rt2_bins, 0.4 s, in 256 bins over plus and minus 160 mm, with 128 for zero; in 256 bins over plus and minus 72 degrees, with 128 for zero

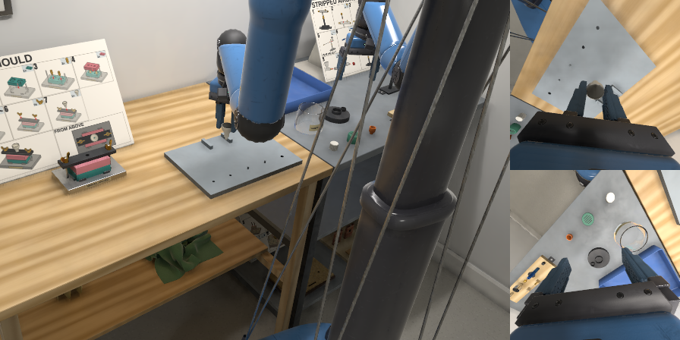R 486 -325 198, 0 0 -100, 30 96 0, 94. L 434 119 130, 0 -1 -100, 74 67 -1, 31. Base. Camera -693 681 844, 71 -42 -56, -45 -89 10

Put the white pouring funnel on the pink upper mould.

0 128 128 128 128 128 128 0 142 202 131 128 128 129 255 128 128 128
